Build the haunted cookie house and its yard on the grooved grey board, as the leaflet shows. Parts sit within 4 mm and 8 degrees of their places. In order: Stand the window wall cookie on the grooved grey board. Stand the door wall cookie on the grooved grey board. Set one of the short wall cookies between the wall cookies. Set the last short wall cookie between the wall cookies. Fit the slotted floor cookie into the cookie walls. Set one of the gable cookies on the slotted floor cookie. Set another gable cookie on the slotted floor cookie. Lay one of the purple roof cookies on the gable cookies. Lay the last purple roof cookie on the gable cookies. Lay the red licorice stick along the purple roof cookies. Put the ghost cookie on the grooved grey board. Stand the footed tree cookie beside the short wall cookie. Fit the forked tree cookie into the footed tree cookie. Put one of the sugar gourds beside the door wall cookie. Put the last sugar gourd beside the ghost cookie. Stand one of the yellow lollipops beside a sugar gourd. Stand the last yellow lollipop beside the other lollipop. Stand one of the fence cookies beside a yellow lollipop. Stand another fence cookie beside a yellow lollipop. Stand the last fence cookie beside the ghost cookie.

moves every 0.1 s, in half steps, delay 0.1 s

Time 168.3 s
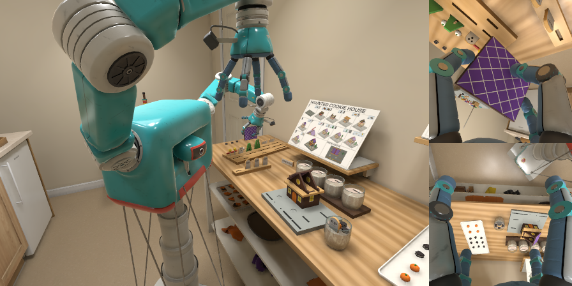C519 R515513368500600500535500594126t500427623i572500623m500572623r428500623e461488329 L544588545474587541538549421112t500525623i548500624m500400604r452500624e513525574

L544498399482504492500
L545496400482504492500e571540463
L544496402483506493500
L544496402483506493500
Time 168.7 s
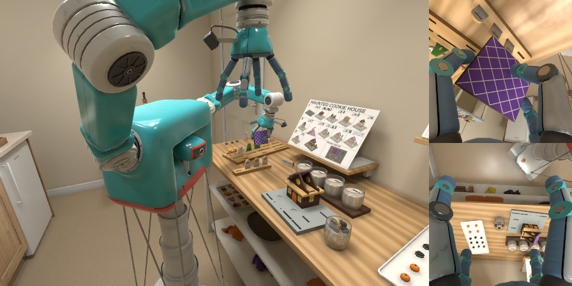C519 R515513368500600500535500594126t500427623i572500623m500572623r428500623e460488329 L554588523480593531537536415112t500525623i548500624m500400604r452500624e529534567

L544498402482504492500e561530448
L544498402484504491500e559516439
L544498402485506492500e554514438
L544496399484506491500
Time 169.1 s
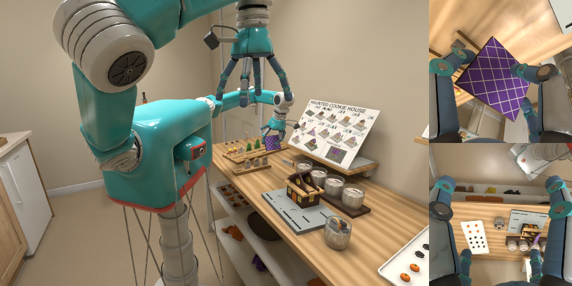C519 R515513368500600500535500594126t500427623i572500623m500572623r428500623e460488329 L564589501487597520535524410112t500525623i548500624m500400604r452500624e542539554

L544496399484506491500
L544496402484506491500
L544498402484506491500
L544498402484506491500
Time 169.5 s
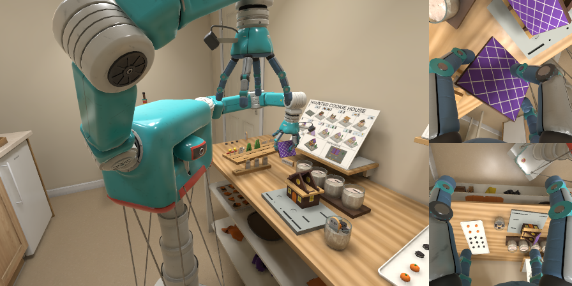C519 R516513368500600500535500594126t500427623i572500623m500572623r428500623e460488329 L574589479493599509532511406112t500525623i548500624m500400604r452500624e551544539

L542500403484506491500
L540518407485504492500
L537540418488504492500
L523568447492504494500
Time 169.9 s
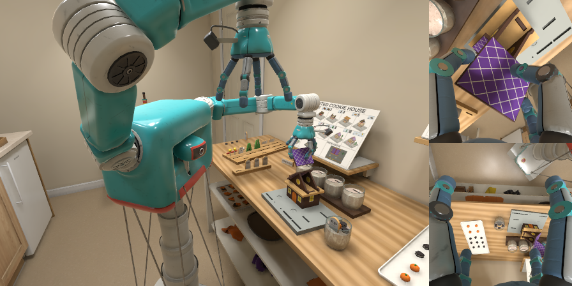C519 R515513367500600500535500594126t500427623i572500623m500572623r428500623e460488329 L584592458499600498529499404112t500525623i548500624m500400604r452500624e556548524

L508584476
L502572496
L500548500499500499500
L499522501
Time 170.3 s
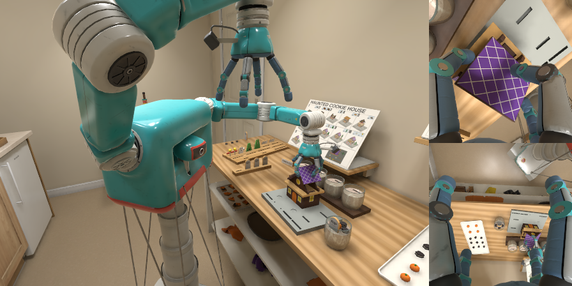C519 R516513368500600500534500594126t500427623i572500623m500572623r428500623e460488329 L586608453501600496527496404112t500525623i548500624m500400604r452500624e556556521

hold
hold
hold
hold
